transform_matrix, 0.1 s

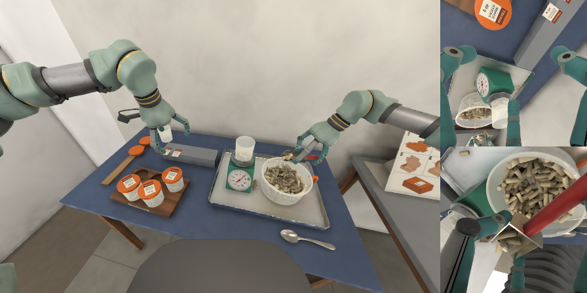R 538 -314 972, 8 44 -90, -95 -24 -20, 89, tips 0 -11 147, 68 41 144, -54 42 145. L 516 170 1069, 26 -6 -96, 69 71 14, 97, tips 0 56 147, 49 -28 147, -49 -28 147. Base. Head 0 40. Camera 111 -2 1368, 76 0 -65, 0 -100 0
right matrix: 0.301 -0.951 0.077 0.538 -0.868 -0.239 0.436 -0.314 -0.396 -0.197 -0.897 0.972; gripper: 0.089; thumb: 0.000 -0.011 0.147; index: 0.068 0.041 0.144; middle: -0.054 0.042 0.145
left matrix: -0.678 0.688 0.260 0.516 0.700 0.712 -0.058 0.170 -0.225 0.142 -0.964 1.069; gripper: 0.097; thumb: 0.000 0.056 0.147; index: 0.049 -0.028 0.147; middle: -0.049 -0.028 0.147
base: 0.000 0.000 0.000
head: 0.000 0.699

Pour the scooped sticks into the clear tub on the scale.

right matrix: 0.323 -0.944 0.065 0.556 -0.863 -0.266 0.431 -0.282 -0.389 -0.195 -0.900 1.000; gripper: 0.074; thumb: 0.000 0.012 0.133; index: 0.066 0.031 0.146; middle: -0.048 0.021 0.147
left matrix: -0.677 0.688 0.260 0.516 0.700 0.712 -0.060 0.170 -0.226 0.142 -0.964 1.069; thumb: 0.000 0.057 0.147
head: 0.001 0.699
